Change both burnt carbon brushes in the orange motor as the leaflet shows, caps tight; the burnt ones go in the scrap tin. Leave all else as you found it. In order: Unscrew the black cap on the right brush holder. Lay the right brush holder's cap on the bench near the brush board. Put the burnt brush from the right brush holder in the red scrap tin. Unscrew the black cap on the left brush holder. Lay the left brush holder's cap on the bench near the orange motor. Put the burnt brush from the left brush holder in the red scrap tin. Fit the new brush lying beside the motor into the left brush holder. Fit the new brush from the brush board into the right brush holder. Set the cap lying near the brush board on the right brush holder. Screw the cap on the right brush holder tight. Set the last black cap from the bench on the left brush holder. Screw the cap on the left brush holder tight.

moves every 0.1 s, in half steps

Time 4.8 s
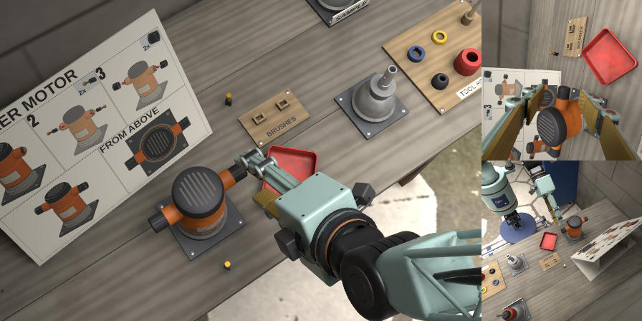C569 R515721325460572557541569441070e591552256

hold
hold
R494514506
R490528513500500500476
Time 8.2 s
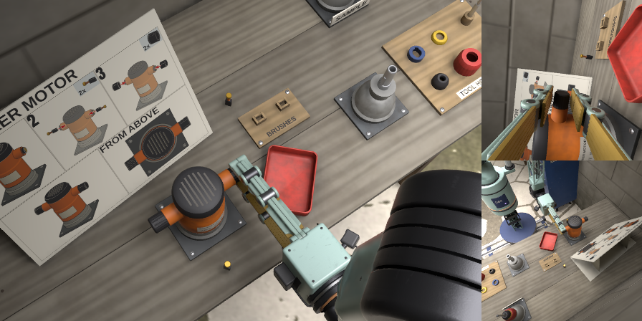C569 R510735331444517581510599486037e544603269

R501484498
R494488510
R483494525
R465500549
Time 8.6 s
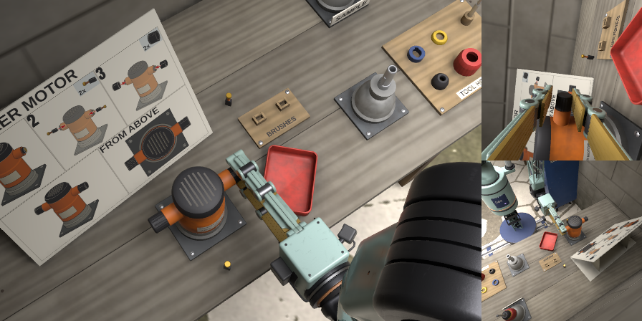C569 R508734334444518581511598485039e546601269

R453504565
R458502561
R472502539
R489516514
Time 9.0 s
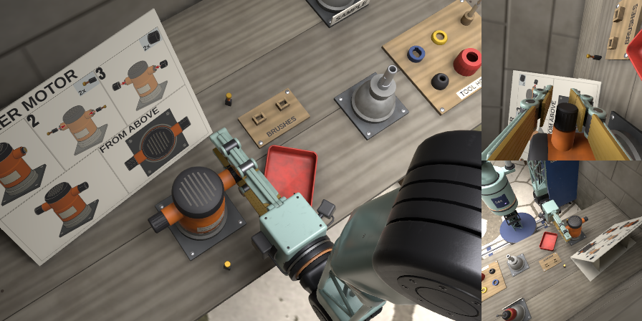C569 R501736345444516581510599487037e547603276

R498532499
R509526485
R519506472
R538494448
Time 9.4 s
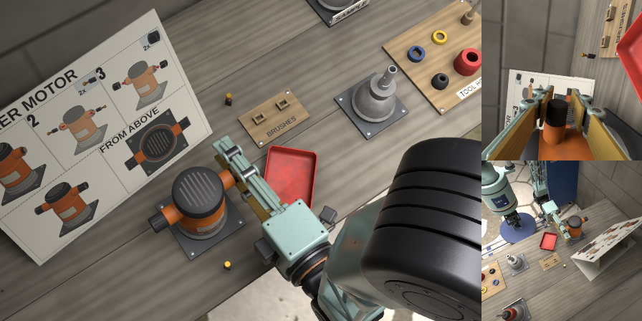C569 R504738341444518581510598486038e545606276

R547492435
R542492443
R528496461
R513486482
